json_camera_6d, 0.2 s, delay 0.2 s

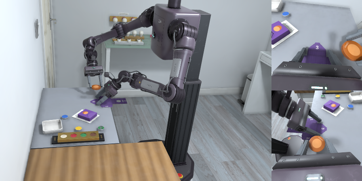R -242 -30 1657, 20 94 -28, -93 9 -36, 56. L -219 53 1594, -75 64 15, -21 -44 87, 76. Base. Camera 778, 8 -90 -44
{"right": {"position": [-0.242, -0.030, 1.657], "rotation": [0.312, -0.328, -0.891, -0.928, 0.094, -0.360], "gripper": 0.056}, "left": {"position": [-0.219, 0.053, 1.594], "rotation": [-0.626, -0.624, -0.468, -0.208, -0.444, 0.871], "gripper": 0.076}, "base": [0.000, 0.000, 0.000]}

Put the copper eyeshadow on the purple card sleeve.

{"right": {"position": [-0.241, -0.030, 1.656], "rotation": [0.323, -0.329, -0.887, -0.923, 0.097, -0.372], "gripper": 0.053}, "left": {"position": [-0.204, 0.045, 1.594], "rotation": [-0.630, -0.621, -0.467, -0.207, -0.444, 0.872], "gripper": 0.076}, "base": [0.000, 0.000, 0.000]}
